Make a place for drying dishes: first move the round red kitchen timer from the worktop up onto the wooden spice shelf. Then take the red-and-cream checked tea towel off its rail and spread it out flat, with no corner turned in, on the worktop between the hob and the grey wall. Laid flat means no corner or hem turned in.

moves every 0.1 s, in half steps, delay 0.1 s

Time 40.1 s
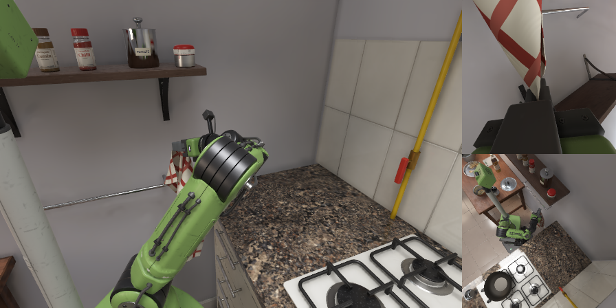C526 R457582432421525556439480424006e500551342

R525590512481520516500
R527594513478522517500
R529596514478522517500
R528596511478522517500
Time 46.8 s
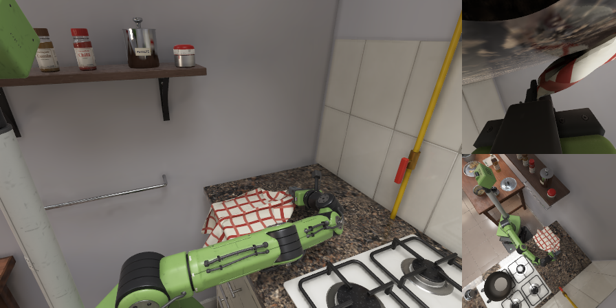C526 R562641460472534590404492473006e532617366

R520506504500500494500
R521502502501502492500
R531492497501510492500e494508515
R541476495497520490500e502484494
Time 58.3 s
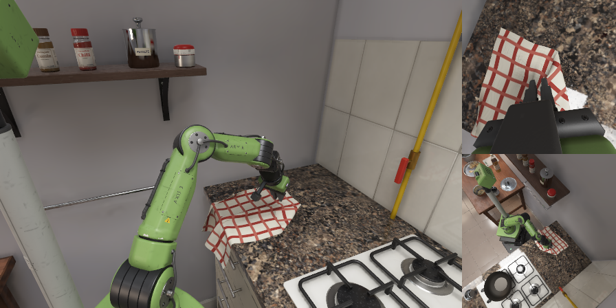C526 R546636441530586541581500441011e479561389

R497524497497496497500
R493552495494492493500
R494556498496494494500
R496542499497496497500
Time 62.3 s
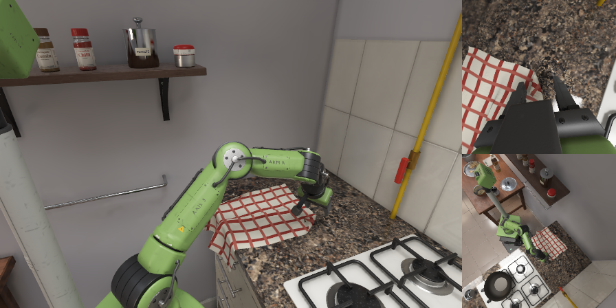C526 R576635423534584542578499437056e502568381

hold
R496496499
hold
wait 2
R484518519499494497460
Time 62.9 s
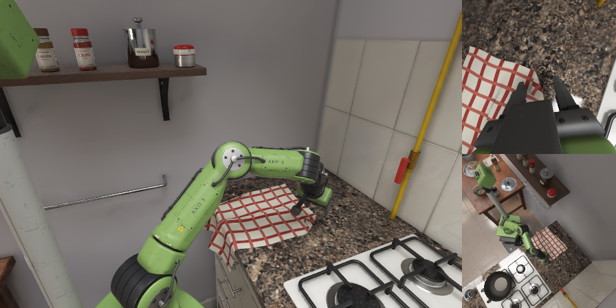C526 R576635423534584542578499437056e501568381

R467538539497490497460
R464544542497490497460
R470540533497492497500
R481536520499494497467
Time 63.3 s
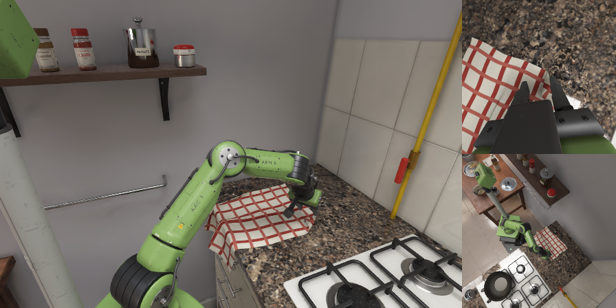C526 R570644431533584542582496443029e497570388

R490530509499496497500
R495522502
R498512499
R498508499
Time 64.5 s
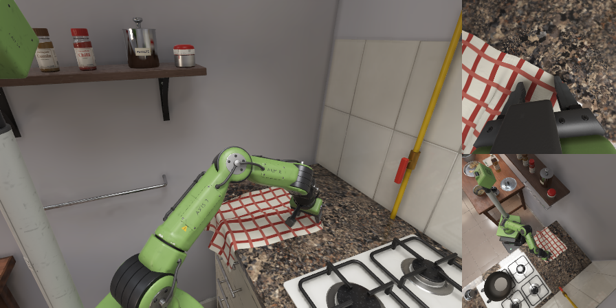C526 R573649430531584545583499444074e503575386

R513504488499500502519
R517504485498500499500
R513504488
R510504491
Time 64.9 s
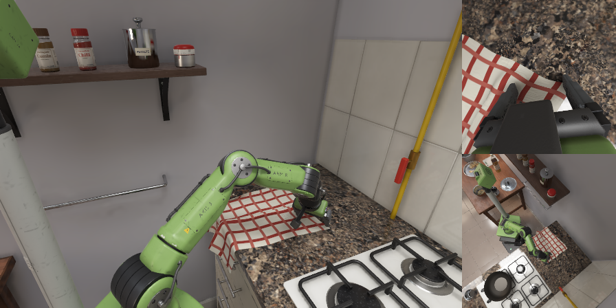C526 R576649428531584545583499445094e506576384

hold
R504498495500500500500
R507492494500502500500
R517490490
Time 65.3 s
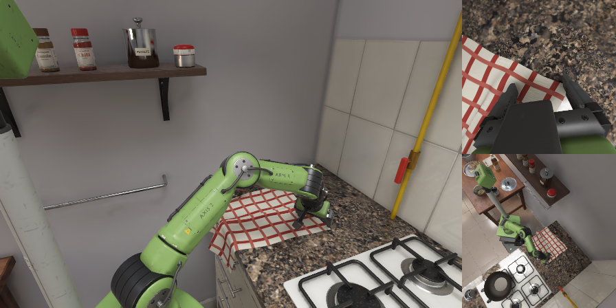C526 R578649427530584545583500444093e507576384

R526492483503504499500
R530496480505504498500
R529492481503504497500
R518472488
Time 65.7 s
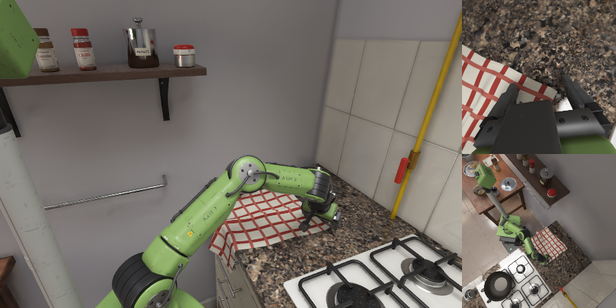C526 R584648424533583546582500442093e511577380

R503452493
R483436489503500499500
R471434482e468458494
R476456484500500500500
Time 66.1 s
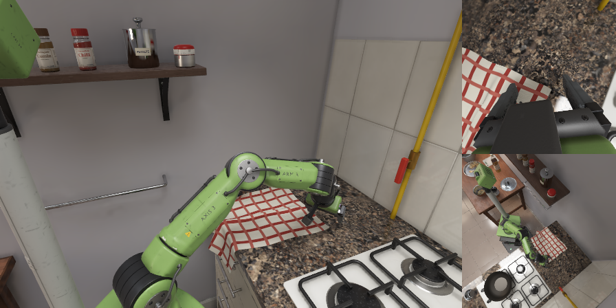C526 R582636421533582547581500442093e507571378

R490484494
hold
hold
hold
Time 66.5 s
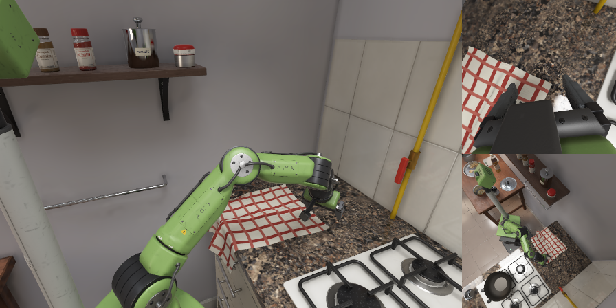C526 R580635421533582546581500442093e506569378

hold
R498502499501506498460
R500506500503510497460
R499508502503512497460
R500510500503512499500
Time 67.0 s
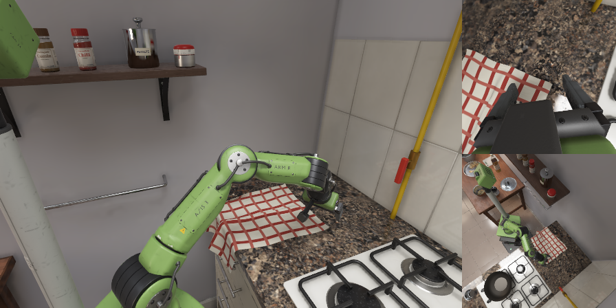C526 R581636421536581546578500438085e505569379

R500510500501512498460
R500508500501512496460
R500508500503514497460
R498508499503514497460
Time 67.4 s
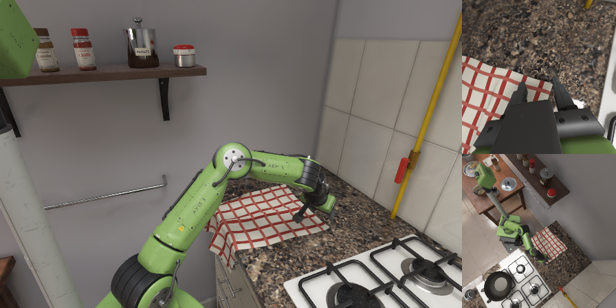C526 R581639421543580543571500430038e501569383

R498508499501512496462
R498508499501512496500
R500510500503512497500
R501510498503512497500
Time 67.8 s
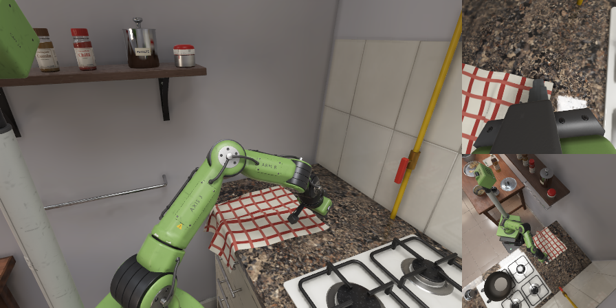C526 R581641421548578540565499424000e498569386

R498508499501512498500
R498510499501512498500
R500518500503512497500
R500526500503510497500
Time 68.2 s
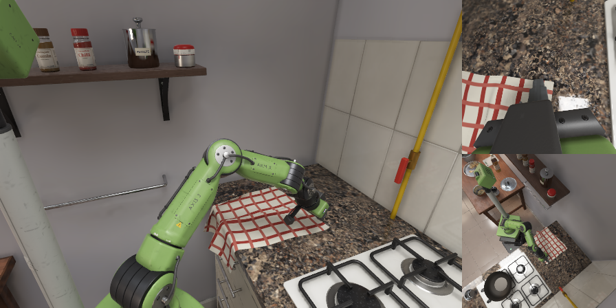C526 R581644422552577537559499419000e496569388

R500524500501506498500
R498518499
R499512497500502500500
R501508498
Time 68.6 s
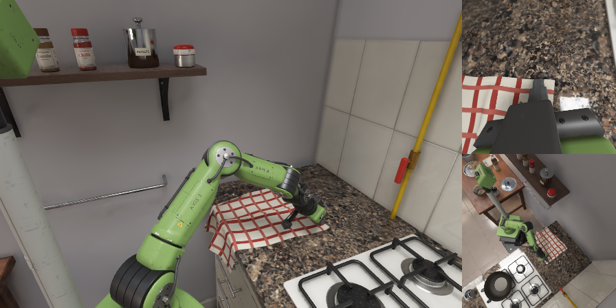C526 R581649422555576536555499416000e495572391

R516504498503500499500
R536504497503502499500
R553504497501502498500
R562504495501502496500
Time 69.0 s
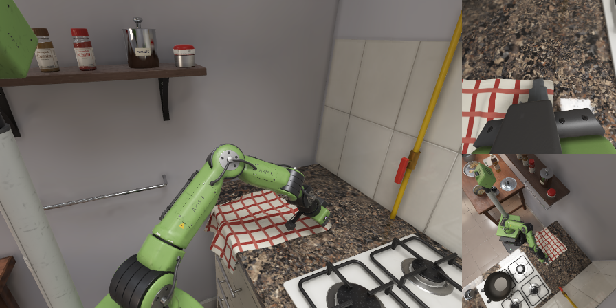C526 R587649422556574536554500416000e500575390

R567504494501504496500
R569504495501504496500
R569504495503504497500
R567504494503504497500
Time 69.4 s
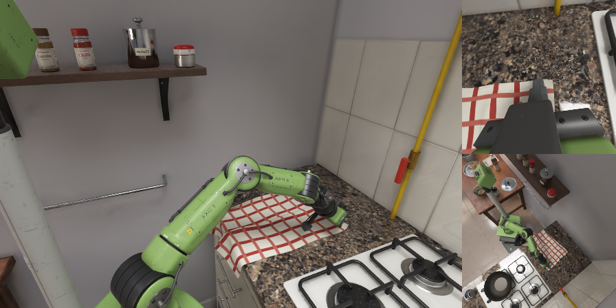C526 R602649421559572536552500415000e510583386

R567504494501504496500
R566504496501502496500
R560504496501502496500
R549504496
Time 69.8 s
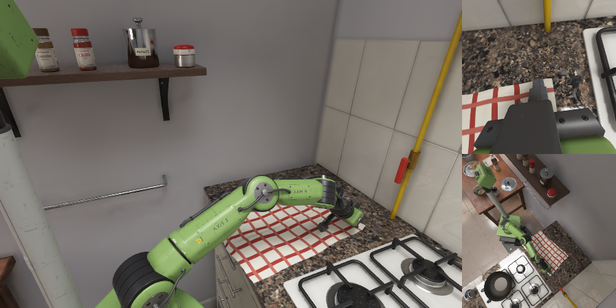C526 R615649421562570536550499414000e521593379

R536506497501502498500
R526502495
R510484496
R494462500499500502510e504494489
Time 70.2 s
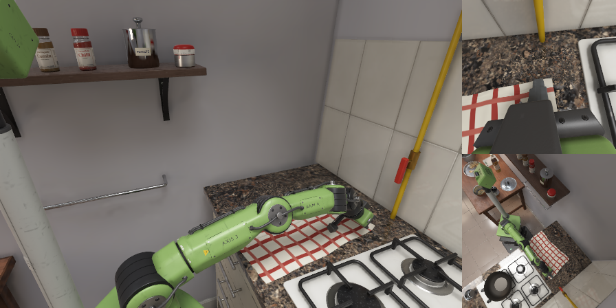C526 R621648421563570535549499413000e527601373

R468448511499496504508
R442448516495494507511
R431452518494492509500
R428452519494492510516
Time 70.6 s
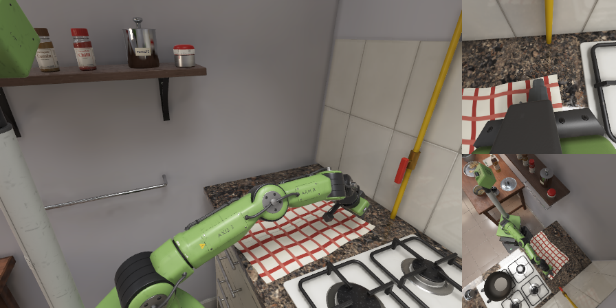C526 R613639424559572536552499415004e523593375

R431456518494492510500
R436460515494494509507
R447468513495494507500
R460476510495496507500
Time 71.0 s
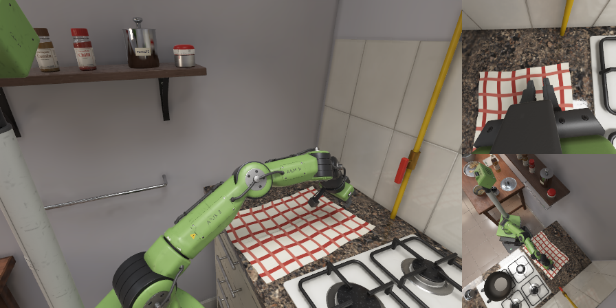C526 R598630428552578536557500418019e512579380

R477486504
hold
hold
hold
R498498499
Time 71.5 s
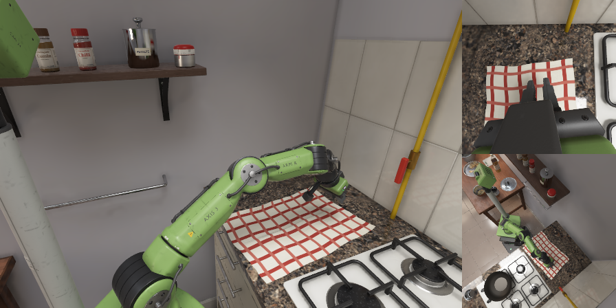C526 R595628429550579535557500418019e511577381

hold
hold
R498498499
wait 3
R480498513500496500497
R460500531500490500493
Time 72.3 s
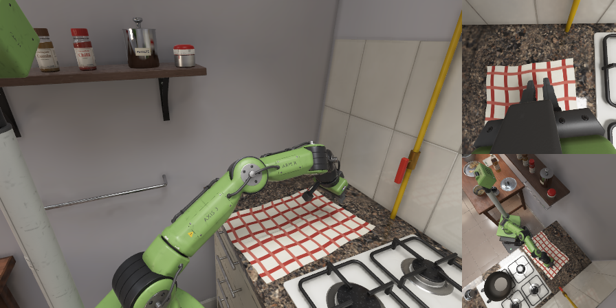C526 R595628429550579535558500418019e511577381

R443498546499488502500
R434498553499488502490
R428500557497486501500
R424500560497484501500
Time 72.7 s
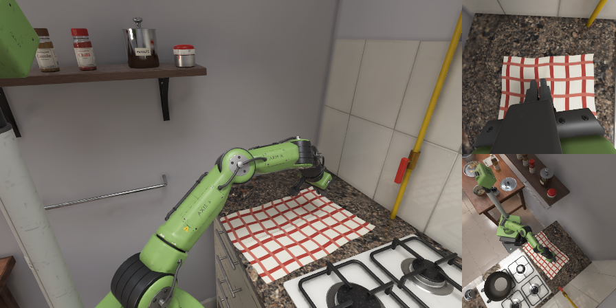C526 R583629440546580539565500424008e504574386

R427500559499486502500
R434500553499488502492e466502525
R444500544499488502500e474506522
R453500537499490502500
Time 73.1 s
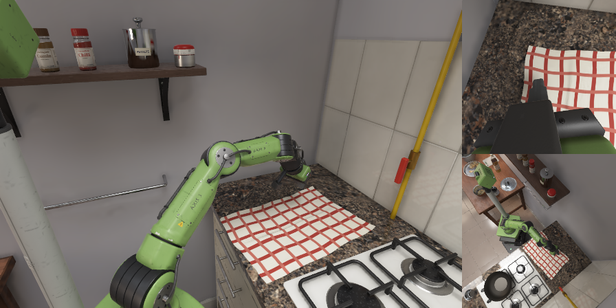C526 R566630453540581543573500432000e493573393

R465498529500492500500
R472500521500494500500
R486498509
R495498502
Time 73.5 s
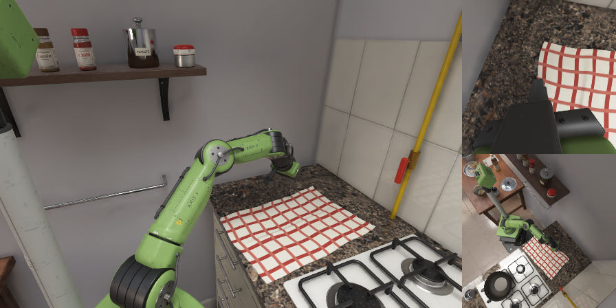C526 R560630459539581544576500435000e490573395

hold
hold
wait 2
R502496494
hold
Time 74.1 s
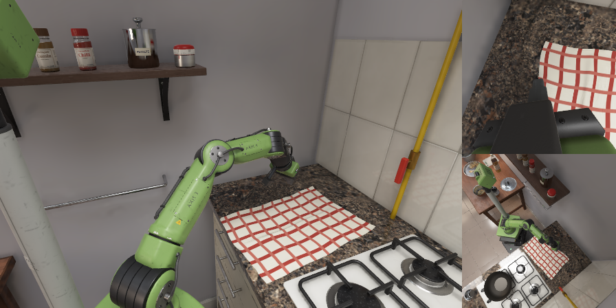C526 R561630459538581544576500435000e490573395

hold
hold
R515528510506500496500
R532558522513502490500
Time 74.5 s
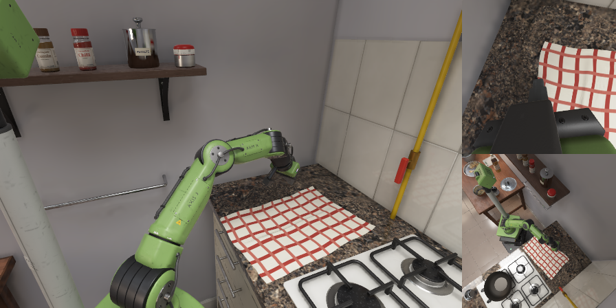C526 R562632459539580546576500435000e491574396

R538566524513502488500
R531554519513502490500
R520544510509502493500
R512538503
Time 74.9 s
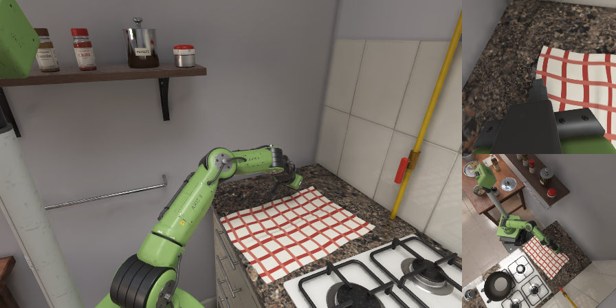C526 R569645464545573551575500434000e492583400

R504526501
R503516499
R499508497
R500506500
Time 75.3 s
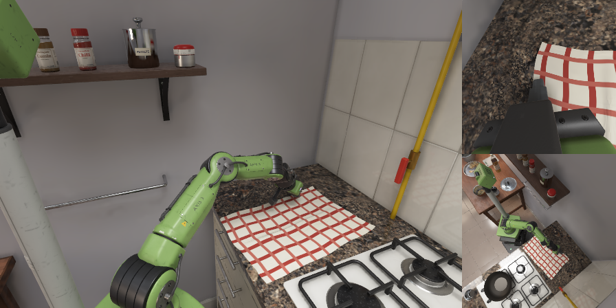C526 R569649464546572552575500434000e493585401

R503506508501500498500
R508506518503498499500
R511506526
R513506527
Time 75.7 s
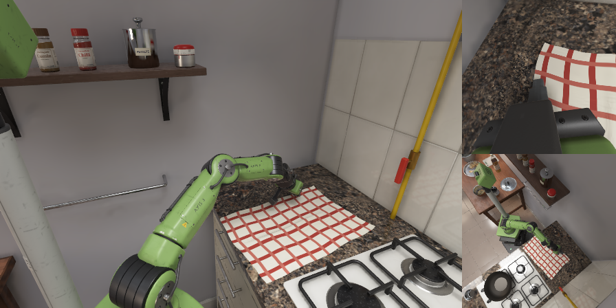C526 R571649467547571553575500434000e494587402

R510506528500498500500
R509506525
R509506521
R507506516502500501500
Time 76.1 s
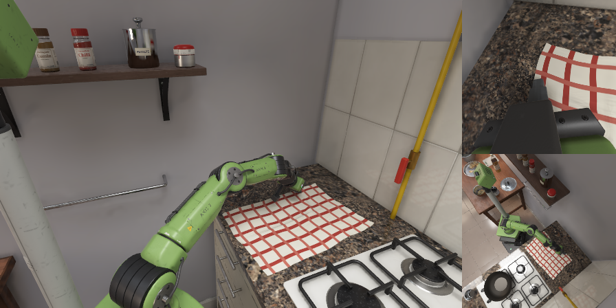C526 R573649473546571554576500435000e500594401

R503506508
hold
hold
hold
R496488499497498501510
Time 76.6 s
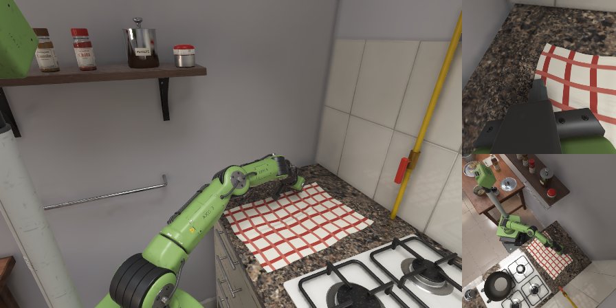C526 R574649474547570554576500435000e501595400

R493470495497498501522
R484450485497500503500
R472440474494500504540
R459436467493498506500
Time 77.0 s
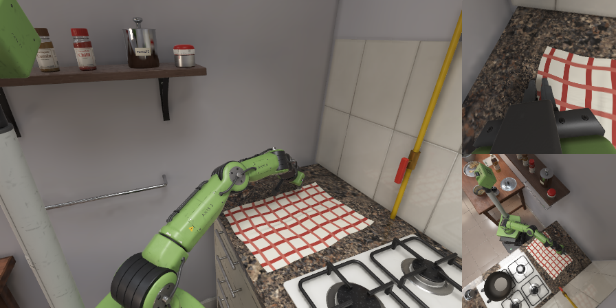C526 R571640472545572552576500435027e499588399

R455440463491498507529
R453440462490498509500
R451440461490498509519e474452483
R452440459490498509500
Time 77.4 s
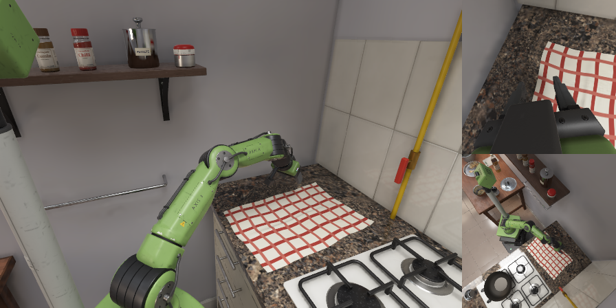C526 R561627464540578548577500436070e491575395

R454442460488498508516
R458446464490498509500
R463454468491498507507
R472462474493498506500
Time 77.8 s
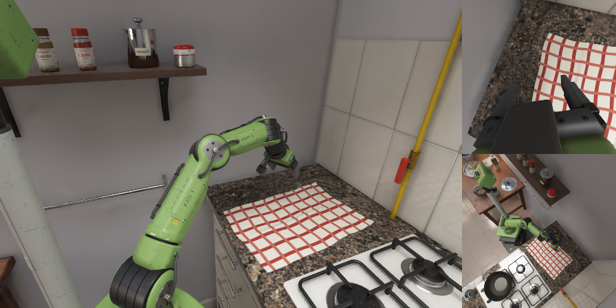C526 R552616457535583543578500437093e487566390

R476470480496500505500
R488482487497500503500
hold
hold
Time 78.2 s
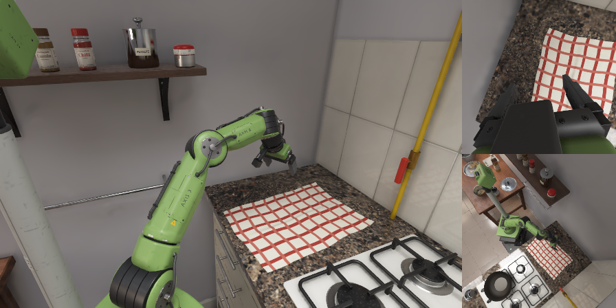C526 R549612454533585541578500438093e487564388

hold
hold
hold
hold
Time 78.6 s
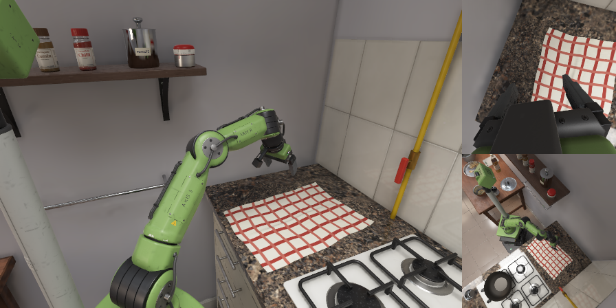C526 R549613454533585541578500438093e487564388

hold
hold
hold
hold
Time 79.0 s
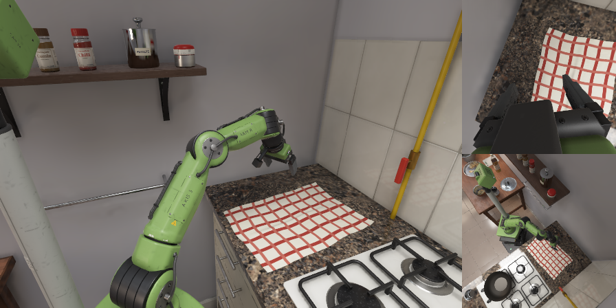C526 R549613454533585541578500438093e487564388

done
